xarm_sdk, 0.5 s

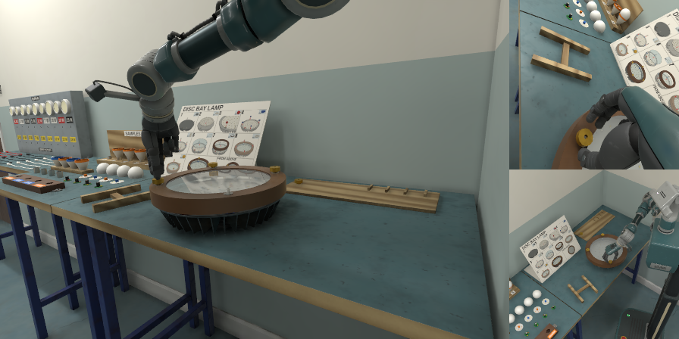R 332 -126 119, 0 1 -100, 87 50 1, 36, tips 15 20 124, 24 71 125, 6 71 125, -10 40 61, -22 39 55. Base. Camera -259 -481 249, 96 21 -21, 21 -98 -5
arm.set_servo_cartesian([332.1, -126.5, 118.9, 179.6, -0.6, 119.7])
arm.set_gripper_position(316)
arm.move_thumb(14.7, 20.5, 124.1)
arm.move_index(24.0, 71.1, 125.0)
arm.move_middle(5.7, 71.3, 125.0)
arm.move_ring(-9.7, 40.2, 61.3)
arm.move_little(-21.6, 39.1, 55.2)
base.move(0.0, 0.0, 0.0)

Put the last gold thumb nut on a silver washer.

arm.set_servo_cartesian([392.2, -187.5, 136.4, 180.0, -0.2, 108.8])
arm.set_gripper_position(314)
arm.move_thumb(15.0, 21.1, 124.1)
arm.move_index(24.0, 72.1, 125.0)
arm.move_middle(6.7, 72.3, 125.0)
arm.move_ring(-9.7, 40.1, 64.5)
arm.move_little(-21.3, 39.7, 58.6)
base.move(0.2, 0.0, 0.0)
